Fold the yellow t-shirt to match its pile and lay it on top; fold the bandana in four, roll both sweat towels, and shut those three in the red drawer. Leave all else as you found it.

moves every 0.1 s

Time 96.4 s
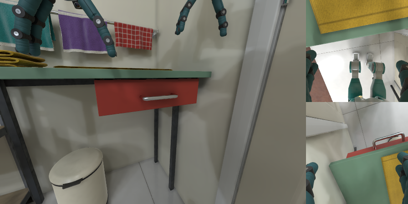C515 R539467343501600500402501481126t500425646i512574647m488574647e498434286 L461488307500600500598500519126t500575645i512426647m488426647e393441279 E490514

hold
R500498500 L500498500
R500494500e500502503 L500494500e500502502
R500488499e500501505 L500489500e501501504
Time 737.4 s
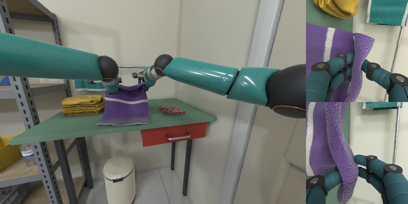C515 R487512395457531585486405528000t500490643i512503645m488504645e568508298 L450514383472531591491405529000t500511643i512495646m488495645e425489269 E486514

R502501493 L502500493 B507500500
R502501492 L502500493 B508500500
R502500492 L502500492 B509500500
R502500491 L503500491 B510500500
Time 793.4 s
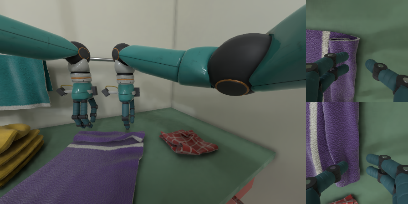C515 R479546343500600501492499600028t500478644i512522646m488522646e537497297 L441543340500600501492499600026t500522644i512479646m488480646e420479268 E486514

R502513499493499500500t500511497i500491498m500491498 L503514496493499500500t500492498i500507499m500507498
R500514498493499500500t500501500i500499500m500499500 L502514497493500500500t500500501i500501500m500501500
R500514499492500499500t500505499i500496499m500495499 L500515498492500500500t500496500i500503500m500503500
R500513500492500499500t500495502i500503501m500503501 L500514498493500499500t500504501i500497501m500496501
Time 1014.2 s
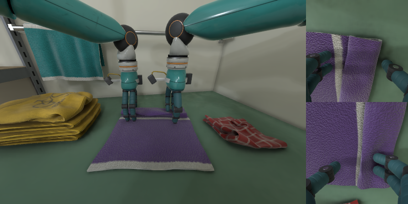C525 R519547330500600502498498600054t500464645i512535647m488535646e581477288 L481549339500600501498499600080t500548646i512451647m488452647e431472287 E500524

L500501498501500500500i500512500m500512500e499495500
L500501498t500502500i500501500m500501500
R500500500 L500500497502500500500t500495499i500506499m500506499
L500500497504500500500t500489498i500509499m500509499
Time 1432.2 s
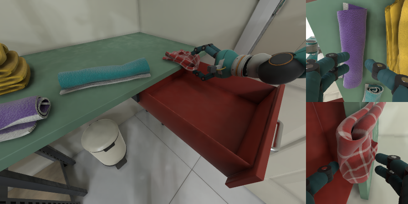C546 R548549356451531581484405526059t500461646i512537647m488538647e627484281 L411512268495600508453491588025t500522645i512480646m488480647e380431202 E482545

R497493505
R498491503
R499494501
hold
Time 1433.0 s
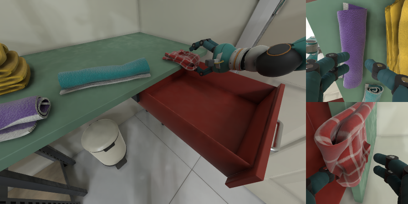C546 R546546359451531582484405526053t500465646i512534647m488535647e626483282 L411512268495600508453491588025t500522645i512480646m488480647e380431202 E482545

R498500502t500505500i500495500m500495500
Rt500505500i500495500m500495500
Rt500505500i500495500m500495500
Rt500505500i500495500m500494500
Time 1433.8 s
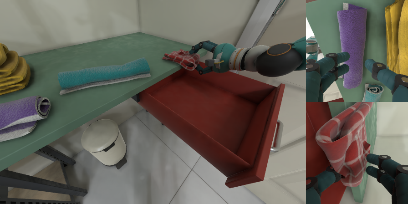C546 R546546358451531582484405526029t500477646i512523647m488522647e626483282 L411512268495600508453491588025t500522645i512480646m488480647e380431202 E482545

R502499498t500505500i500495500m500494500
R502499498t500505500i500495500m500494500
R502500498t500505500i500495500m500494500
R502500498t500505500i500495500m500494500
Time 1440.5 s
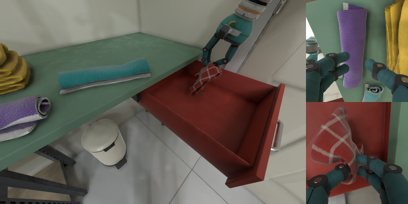C546 R557546348482596520436473571000t500488647i512505646m488504647e610443295 L411512268495600508453491588025t500522645i512480646m488480647e380431202 E482545

R506511495
R507510493499500499500
R508510492
R507510492
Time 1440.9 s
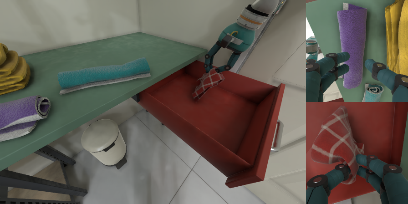C546 R560551345483596520435474572000t500488647i512505646m488504647e611445295 L411512268495600508453491588025t500522645i512480646m488480647e380431202 E482545

R507509492
R507509493499500500500
R507509493e507508497
R508509493e507508496
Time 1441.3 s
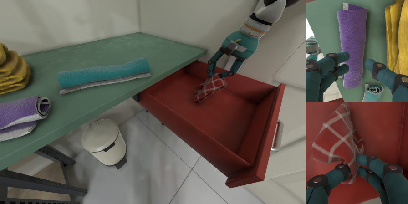C546 R563555342483597519435475572000t500488647i512505646m488504647e613447294 L411512268495600508453491588025t500522645i512480646m488480647e380431202 E482545

R508510493500500499500e505505497
R506508493
R507511491
R508509494499500500500
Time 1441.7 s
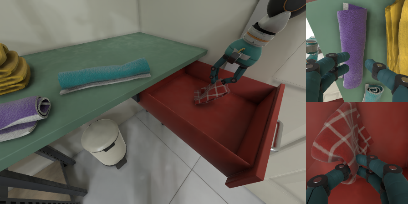C546 R566559339484597519435475572000t500488647i512505646m488504647e615449293 L411512268495600508453491588025t500522645i512480646m488480647e380431202 E482545

R508510493
R507509493
R504505496
hold
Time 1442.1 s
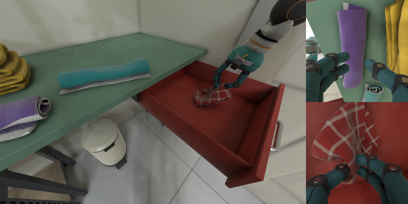C546 R569562337483597518435476572000t500488647i512505646m488504647e616451292 L411512268495600508453491588025t500522645i512480646m488480647e380431202 E482545

hold
R503504497500500499500
R506507494499500499500
R507508493499500499500
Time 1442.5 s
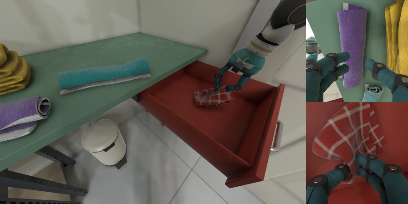C546 R571564335484597517435477572000t500488647i512505646m488504647e617451292 L411512268495600508453491588025t500522645i512480646m488480647e380431202 E482545

R507507495499500499500
R506508494
R506509494499500499500
R506509494499500499500e504506498
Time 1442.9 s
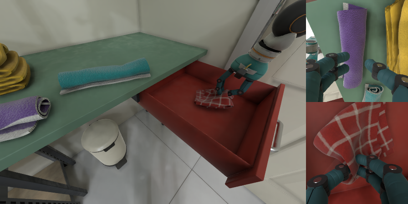C546 R573568333486598516435479573000t500488647i512505646m488504647e617453292 L411512268495600508453491588025t500522645i512480646m488480647e380431202 E482545

R506508494499500499500e505507497
R507508493499500499500
R505507494499500499500
R506509494498500499500
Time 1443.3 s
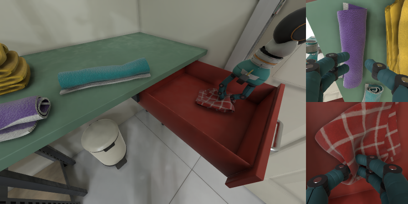C545 R576571330487598514434481573000t500488647i512505646m488504647e619455291 L411512268495600508453491588025t500522645i512480646m488480647e380431202 E482545

R505509495498500499500
R503505497499500499500
hold
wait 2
Rt500514493i500493497m500491496
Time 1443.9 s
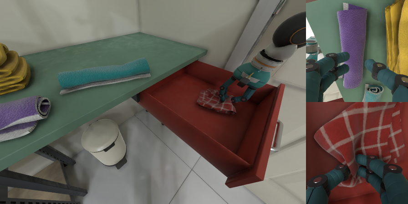C545 R577573329488598513434482573000t500488647i512505646m488504647e619456291 L411512268495600508453491588025t500522645i512480646m488480647e380431202 E482545

R501501499t500499497i500507500m500506499
Rt500483499i500518501m500520500
Rt500477499i500523500m500526500
Rt500479500i500521500m500523500
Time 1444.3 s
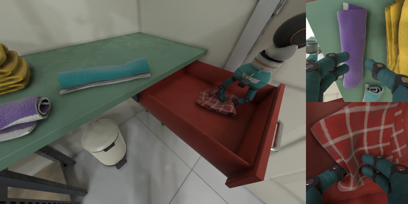C546 R577573328488598513434483573027t500476646i512520647m488520647e619456291 L411512268495600508453491588025t500522645i512480646m488480647e380431202 E482545

Ri500515500m500514500
Rt500492500i500508500
Rt500494500m500503500
hold
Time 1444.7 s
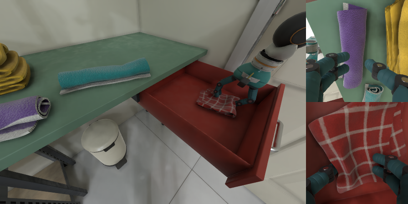C546 R577573329488599513434483573053t500464645i512534647m488534647e619456291 L411512268495600508453491588025t500522645i512480646m488480647e380431202 E482545

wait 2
R501500500
R501500499t500498501
R501500499t500499501
R501500499t500500501
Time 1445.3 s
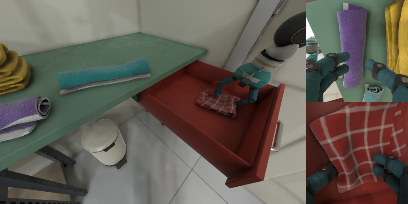C546 R578573328488599513434483573054t500463645i512534647m488534647e619456291 L411512268495600508453491588025t500522645i512480646m488480647e380431202 E482545

R501500499
hold
R501500499t500501500
hold
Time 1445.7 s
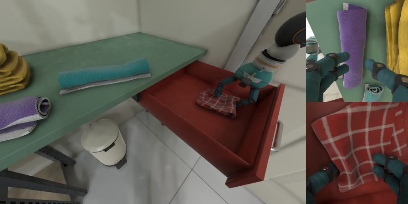C546 R578572328488599513434483573054t500463646i512534647m488534647e619455291 L411512268495600508453491588025t500522645i512480646m488480647e380431202 E482545

R501499500
R500499500t500501500
R500499499
hold
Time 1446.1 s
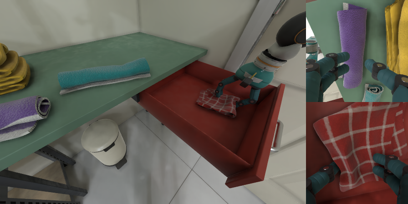C546 R578572328488598513434483573053t500464646i512534647m488534647e620455290 L411512268495600508453491588025t500522645i512480646m488480647e380431202 E482545

R501499499
hold
R501500500
R501500500
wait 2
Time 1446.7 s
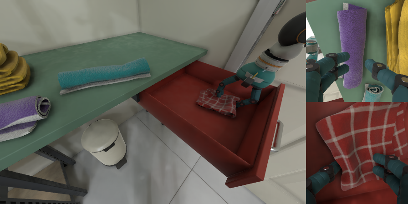C546 R579572327488598513434483573053t500464646i512534647m488534647e620455290 L411512268495600508453491588025t500522645i512480646m488480647e380431202 E482545

hold
R501499499499500499500t500492500i500508500m500508500
R502499498498500498500
R503499497498500498500
R503499497498500498500
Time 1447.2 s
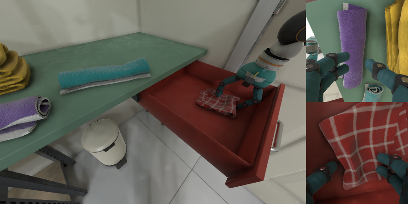C546 R580571326490599511434486574066t500457646i512541647m488541647e620455290 L411512268495600508453491588025t500522645i512480646m488480647e380431202 E482545

R503498498498500498500
R502496498497500498500
R500488498498500498500
R498480499499500498500
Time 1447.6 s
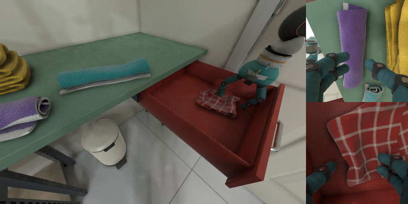C546 R580569325493599507434490574068t500457646i512542647m488542647e620453289 L411512268495600508453491588025t500522645i512480646m488480647e380431202 E482545

R496476500
R493476501500501500500
R491477501500502501500
R491477502
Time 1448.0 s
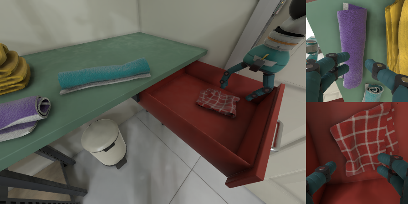C546 R578558326494600508435490575068t500457646i512542647m488542647e622448286 L411512268495600508453491588025t500522645i512480646m488480647e380431202 E482545

R490477502500501500500
R490477502500502500500e500490497
R488478501501502501500e498489498
R487479501e499492498
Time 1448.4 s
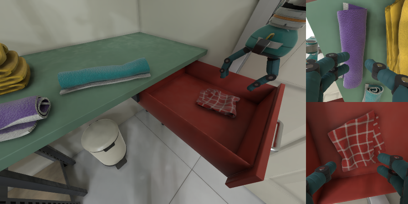C546 R573548326493599509437489577068t500457646i512542647m488542647e623444285 L411512268495600508453491588025t500522645i512480646m488480647e380431202 E482545

R487479500501501500500e501493497
R486480499501502501500e498493499
R484480499501502501500e497493500
R484480499
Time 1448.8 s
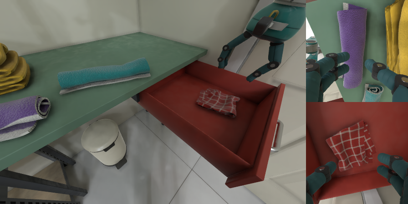C546 R566539326492599510439487578068t500457646i512542647m488542647e622441284 L411512268495600508453491588025t500522645i512480646m488480647e380431202 E482545

R484481498500502500500
R485483498501502501500
R491490499
R497497500500500500500
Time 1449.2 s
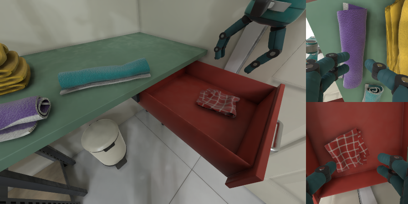C546 R561532325492599511440486579068t500457646i512542647m488542647e621439284 L411512268495600508453491588025t500522645i512480646m488480647e380431202 E482545

hold
R500500500
R500501501t500504500i500496500m500496500
R499507506501499501500t500512500i500488500m500488500
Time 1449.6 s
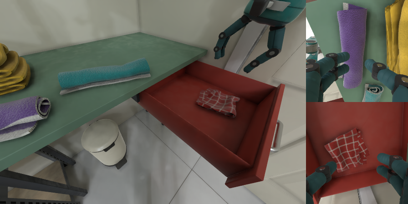C545 R560533326492599511440486579064t500459646i512540647m488540647e621439284 L411512268495600508453491588025t500522645i512480646m488480647e380431202 E482545

R499514512502498502500i500488500
R499518515502498502500t500512500i500488500m500488500
R499518515502498502500t500513500i500488500m500487500
R498518515502497502500t500504499i500497499m500497499
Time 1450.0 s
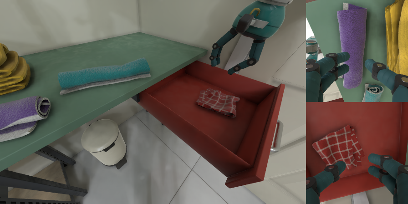C546 R560540332488598514438482576033t500475646i512525647m488524647e619442288 L411512268495600508453491588025t500522645i512480646m488480647e380431202 E482545

R499517514503497502500t500508497i500494498m500493498
R499518514503497502500t500502500i500499500m500498500
R498518513503497502500t500506499i500495500m500495499
R498519513503497502500t500509498i500493499m500493498
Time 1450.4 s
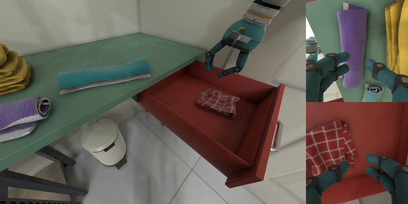C546 R559548338485597517435477573024t500480645i512521646m488520646e616446292 L411512268495600508453491588025t500522645i512480646m488480647e380431202 E482545

R498519513503497503500t500500501i500500501m500499500e493508508
R498520512t500503500i500498500m500497500
R498520511502499502500t500496502i500501501m500502502
R498520510502499502500t500497501m500502501
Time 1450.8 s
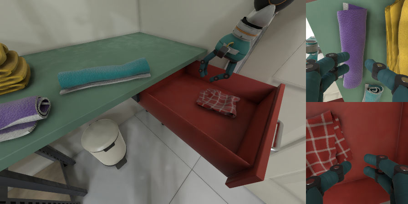C546 R558557344481596520434473570021t500481645i512519646m488519646e612451295 L411512268495600508453491588025t500522645i512480646m488480647e380431202 E482545

R498520510502498502500
R498521509502498502500m500501500
R498522507502498501500
R499522506502499501500
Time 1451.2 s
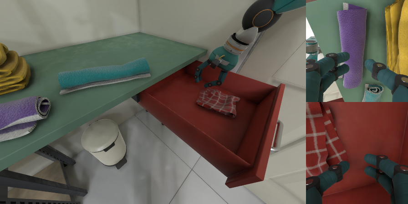C546 R557566347478595521432470567024t500479646i512520647m488520647e609457299 L411512268495600508453491588025t500522645i512480646m488480647e380431202 E482545

R499521505
R499513502
hold
hold
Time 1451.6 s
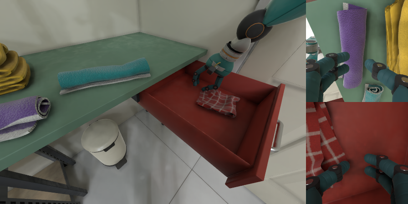C546 R557571348478595522433469567024t500479646i512520647m488520647e607461300 L411512268495600508453491588025t500522645i512480646m488480647e380431202 E482545

hold
R500502499
R499505498
R498506497e495501503
R499505497
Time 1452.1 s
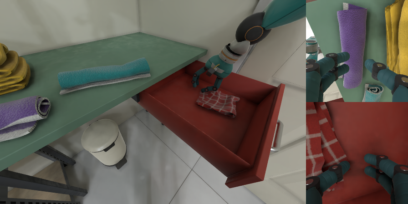C546 R556572347478595522433469567023t500480645i512520647m488520647e606462300 L411512268495600508453491588025t500522645i512480646m488480647e380431202 E482545

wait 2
Rt500497501
Rt500496501
Rt500495502
R503502502
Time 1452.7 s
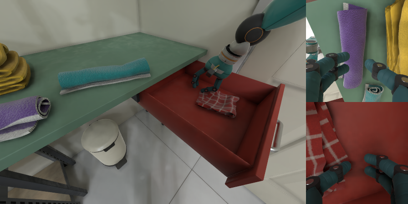C545 R556573347478595522433469567021t500482644i512520647m488520647e606462301 L411512268495600508453491588025t500522645i512480646m488480647e380431202 E482545

R506502503t500494502
R509502504
R509502504t500494502
R509502504t500494502
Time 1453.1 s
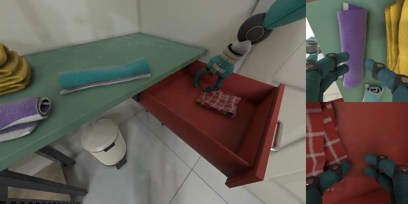C545 R559573349478595522433469567023t500480645i512520647m488520647e607462300 L411512268495600508453491588025t500522645i512480646m488480647e380431202 E482545

R509502504t500494502
R510502504
R509502504t500494501
R506502502
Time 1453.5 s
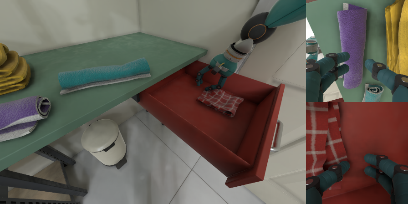C545 R562572351478595522433469567024t500479646i512520647m488520647e609462299 L411512268495600508453491588025t500522645i512480646m488480647e380431202 E482545

hold
hold
hold
R504503501t500496502
R506502502t500497502
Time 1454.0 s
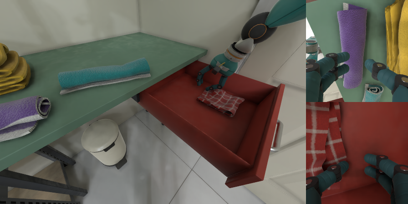C545 R563572351478595522433469567025t500478645i512520647m488520647e609462299 L411512268495600508453491588025t500522645i512480646m488480647e380431202 E482545

R507502502
R507503503t500497501
R507503503
R508503502
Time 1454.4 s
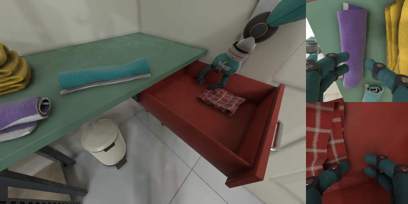C545 R565572352478595522433469567024t500479646i512520647m488520647e610463298 L411512268495600508453491588025t500522645i512480646m488480647e380431202 E482545

R507502502
R506502503
R504502502t500497501
hold
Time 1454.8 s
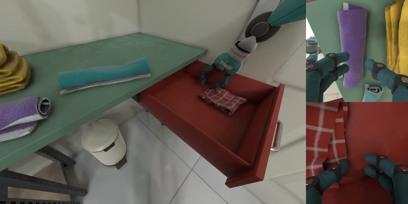C545 R567572353478595522433469567025t500478646i512520647m488520647e611464298 L411512268495600508453491588025t500522645i512480646m488480647e380431202 E482545

hold
R500502498
R498500496499500500500
R498490495499501499500t500498500
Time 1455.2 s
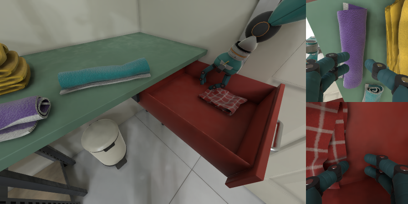C546 R567572352478595522433470567026t500477646i512520647m488520647e611463298 L411512268495600508453491588025t500522645i512480646m488480647e380431202 E482545

R498479495499501499500t500498500
R497473493499501499500t500501499e504479496
R495473490498502498500t500502499
R494474489498502498500
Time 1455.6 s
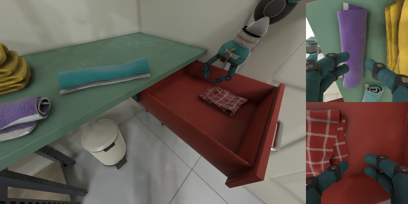C546 R565560349481596520434472570025t500478645i512520647m488520647e613455296 L411512268495600508453491588025t500522645i512480646m488480647e380431202 E482545

R493475489498501498500
R492476489497502498500t500501500
R490477489496503497500
R488478488497503497500
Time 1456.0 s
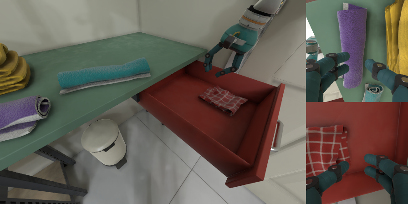C546 R561549344485597517435477573024t500479645i512520647m488520647e614448294 L411512268495600508453491588025t500522645i512480646m488480647e380431202 E482545

R486479487497503498500
R486479487497503498500
R485480488497503498500
R485480488498502498500e493487501
